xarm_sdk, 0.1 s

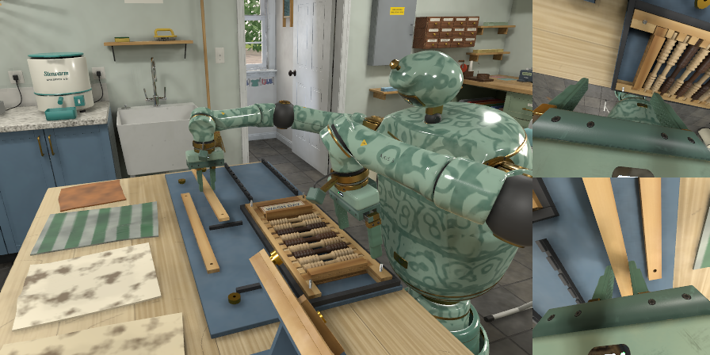R 610 -404 940, 1 -1 -100, 100 1 1, 27. L 410 163 1025, -21 0 -98, 0 -100 0, 110. Base. Camera 803 748 1420, -30 -88 -37, -94 33 -1
right.set_servo_cartesian([610.0, -404.2, 939.6, 179.7, 0.4, 90.4])
right.set_gripper_position(208)
left.set_servo_cartesian([410.2, 163.4, 1025.1, -179.8, 12.2, -0.1])
left.set_gripper_position(850)
base.move(0.0, 0.0, 0.0)

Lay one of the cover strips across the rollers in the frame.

right.set_servo_cartesian([591.4, -382.5, 969.9, 179.7, 0.5, 90.4])
right.set_gripper_position(132)
left.set_servo_cartesian([410.3, 163.8, 1024.9, -179.8, 12.2, -0.1])
base.move(0.0, -0.1, 0.0)
